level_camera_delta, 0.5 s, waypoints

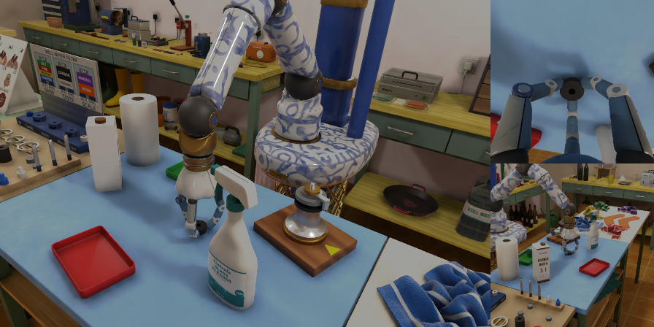R -72 483 613, 0 100 -1, 77 -1 -64, 31, tips 0 -24 145, 20 12 146, -20 12 145. Base. Camera 502, 3 47 88, 100 -6 0

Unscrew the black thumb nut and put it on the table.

R500507500500500500485t500523489i470483480m528483482 B500500500
